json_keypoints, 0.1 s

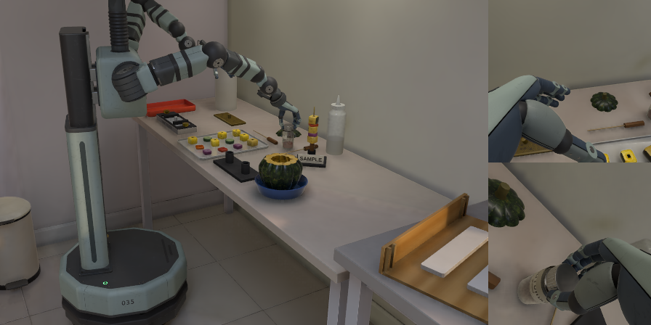R 684 -75 92, 0 0 -100, 100 10 0, 34, tips 13 17 104, 18 63 105, 4 64 105, -10 58 102. L 482 163 258, 35 -58 -73, -86 -51 0, 81, tips 12 11 103, 18 -88 105, 3 -90 105, -11 -87 103. Base. Camera -18 -1987 747, 24 90 -37, 97 -26 1
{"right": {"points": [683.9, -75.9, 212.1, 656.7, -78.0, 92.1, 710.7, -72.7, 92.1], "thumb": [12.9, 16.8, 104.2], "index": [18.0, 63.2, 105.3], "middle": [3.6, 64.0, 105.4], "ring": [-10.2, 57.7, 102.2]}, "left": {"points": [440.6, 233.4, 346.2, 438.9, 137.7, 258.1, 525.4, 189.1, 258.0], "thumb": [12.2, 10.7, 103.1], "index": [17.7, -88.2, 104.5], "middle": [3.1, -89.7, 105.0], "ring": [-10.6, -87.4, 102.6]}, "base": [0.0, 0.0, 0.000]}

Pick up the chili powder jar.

{"right": {"points": [684.1, -76.0, 215.8, 664.3, -77.4, 95.8, 703.3, -73.6, 95.7], "thumb": [13.9, 32.8, 100.3], "index": [17.5, 52.6, 103.3], "middle": [3.8, 57.5, 103.8], "ring": [-10.2, 57.6, 102.2]}, "left": {"points": [440.9, 232.3, 345.4, 440.5, 137.3, 257.5, 524.5, 186.2, 258.0], "thumb": [12.2, 3.2, 104.1], "index": [17.7, -84.7, 104.5], "middle": [3.1, -85.7, 105.0], "ring": [-10.6, -85.3, 102.1]}}
